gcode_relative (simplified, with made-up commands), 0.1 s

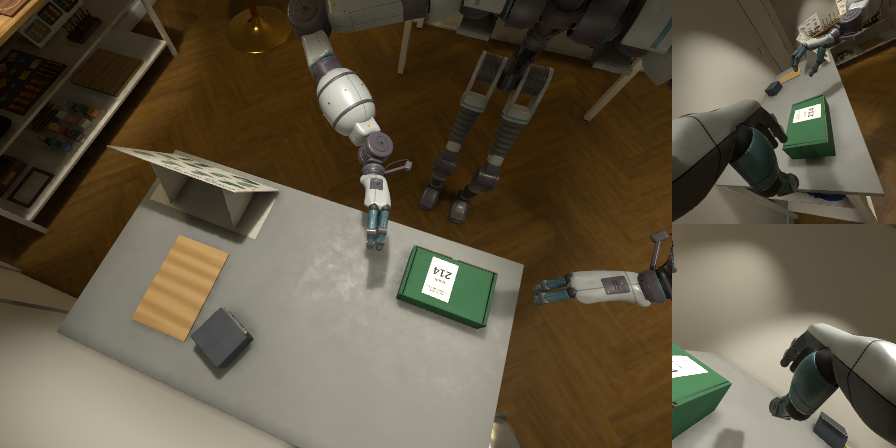R 756 -234 1020, 74 23 -63, 61 19 77, 60, tips 21 18 153, 30 98 155, 6 98 154. L 736 217 1049, 8 -16 -98, -44 88 -17, 60, tips 21 -18 153, 30 -98 154, 6 -98 154. Base. Camera 1071 -174 1893, -33 -19 -93, -40 92 -5

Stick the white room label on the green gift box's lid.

M2
